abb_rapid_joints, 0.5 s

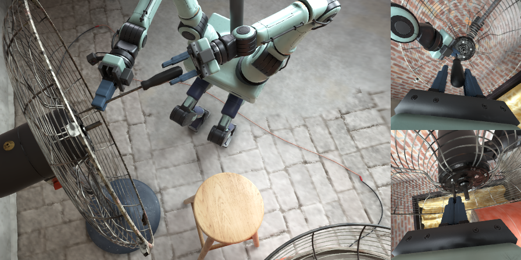R joints 79 -14 93 82 -18 -1 -80, 544 -86 1065, 97 23 -1, -2 1 -100, 5. L joints -4 -22 28 107 58 4 -43, 375 20 1070, 85 -53 -3, 46 75 -48, 38. Torso joints 18. Camera 762 321 1775, -36 -21 -91, -51 86 1
T_ROB_R: MoveAbsJ [78.7,-14.4,93.3,82.1,-17.5,-0.9,-80.1], vmax, fine, tool0;
T_ROB_R: g_MoveTo 5.0;
T_ROB_L: MoveAbsJ [-4.0,-22.0,28.3,107.4,58.1,4.4,-43.2], vmax, fine, tool0;
T_ROB_L: g_MoveTo 38.3;
Set_torso [17.5];

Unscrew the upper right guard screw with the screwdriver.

T_ROB_R: MoveAbsJ [79.5,-14.1,94.3,81.7,-17.5,-0.3,-80.1], vmax, fine, tool0;
T_ROB_R: g_MoveTo 0.0;
T_ROB_L: MoveAbsJ [-12.9,-20.4,22.6,107.7,19.3,1.5,-81.8], vmax, fine, tool0;
